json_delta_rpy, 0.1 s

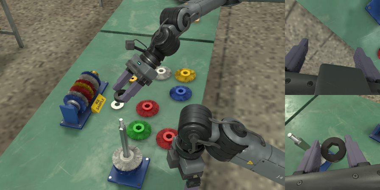R 636 -310 273, 77 22 -60, 28 -96 0, 48. L 536 -21 189, 12 0 -99, 0 -100 0, 94. Base. Camera 686 345 850, -13 -73 -67, -97 23 -6

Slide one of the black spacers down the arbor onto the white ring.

{"right": {"position": {"x": 4.3, "y": 20.8, "z": 7.2}, "rotation": {"roll": 0.0, "pitch": 0.0, "yaw": 1.5}, "grip": 0.41}}
